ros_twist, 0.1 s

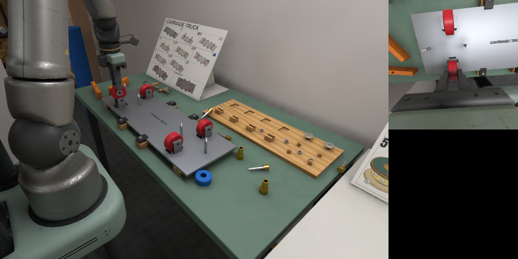R 315 339 82, 0 0 -100, 2 -100 0, 21. Base. Camera 27 -465 423, 53 65 -55, 78 -62 1

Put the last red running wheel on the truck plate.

twist: {linear: {x: -0.001, y: -0.002, z: -0.066}, angular: {x: 0.00, y: 0.00, z: 0.00}}
gripper: {position: 0.012}
cmd_vel: {linear: {x: 0.000, y: 0.000}, angular: {z: 0.00}}
